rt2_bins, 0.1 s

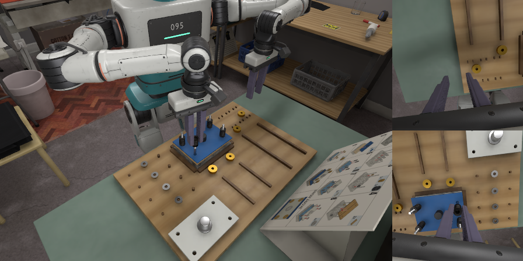R 481 -122 130, 0 0 -100, -5 -100 0, 18. L 359 212 103, 0 0 -100, 20 -98 0, 42. Base. Camera 890 -369 619, -62 38 -69, 51 86 1

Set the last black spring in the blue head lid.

0 128 128 119 128 128 128 225 128 128 128 128 128 128 171 128 128 128
